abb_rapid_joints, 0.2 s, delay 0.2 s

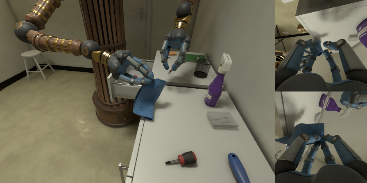R joints 71 55 -101 103 41 -15 33, 820 -207 949, 81 52 -28, 41 -15 90, 1, tips 0 -15 178, 11 3 178, -2 6 182, -13 1 179. L joints 27 100 -123 97 80 -17 -23, 779 -39 940, 35 -54 -77, 30 84 -45, 28, tips 0 24 179, 24 0 179, 0 -24 179, -24 0 179. Torso joints 352. Camera 1188 -504 1223, -67 45 -59, 56 83 -1
T_ROB_R: MoveAbsJ [71.0,54.9,-101.3,103.1,41.2,-15.0,32.6], vmax, fine, tool0;
T_ROB_R: g_MoveTo 1.5;
T_ROB_R: Set_thumb [0.0,-14.8,178.2];
T_ROB_R: Set_index [10.9,3.4,178.3];
T_ROB_R: Set_middle [-1.9,6.2,182.0];
T_ROB_R: Set_ring [-13.0,0.6,179.3];
T_ROB_L: MoveAbsJ [26.9,99.9,-123.1,96.9,80.4,-17.2,-23.3], vmax, fine, tool0;
T_ROB_L: g_MoveTo 28.1;
T_ROB_L: Set_thumb [0.0,23.8,178.5];
T_ROB_L: Set_index [24.1,-0.3,178.6];
T_ROB_L: Set_middle [0.4,-23.9,179.4];
T_ROB_L: Set_ring [-24.4,0.3,179.0];
Set_torso [352.4];

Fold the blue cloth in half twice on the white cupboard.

T_ROB_R: MoveAbsJ [72.0,54.2,-97.6,101.7,48.8,-13.4,38.5], vmax, fine, tool0;
T_ROB_R: g_MoveTo 0.0;
T_ROB_R: Set_thumb [0.0,15.3,156.7];
T_ROB_R: Set_index [-31.0,0.2,142.0];
T_ROB_R: Set_middle [0.2,-44.2,139.5];
T_ROB_R: Set_ring [30.5,0.2,142.3];
T_ROB_L: g_MoveTo 27.8;
T_ROB_L: Set_index [24.4,0.4,179.3];
T_ROB_L: Set_middle [0.3,-24.3,179.5];
T_ROB_L: Set_ring [-24.3,0.3,179.0];
